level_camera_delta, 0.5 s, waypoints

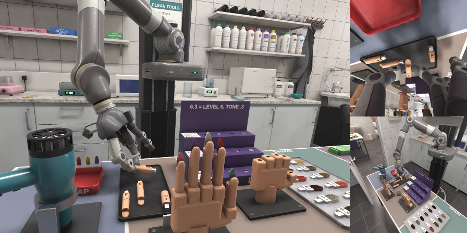R -116 280 550, 45 89 -7, 16 0 99, 13, tips 0 -20 176, 30 107 170, 0 17 178, -30 107 170. Camera 342, 1 22 97, 100 -5 0

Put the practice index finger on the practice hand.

R511474493501489511487t500504499i500500500m500494498r500500500
